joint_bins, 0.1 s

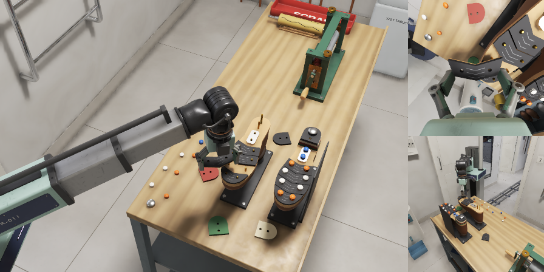R joints -30 101 134 134 0 -102 99, 665 359 209, -1 -1 -100, 93 36 -1, 87. Torso joints 623. Base. Camera 740 -410 1210, -10 65 -75, 99 13 -1

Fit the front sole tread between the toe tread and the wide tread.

129 127 131 131 128 129 150 205 128 128 128 128
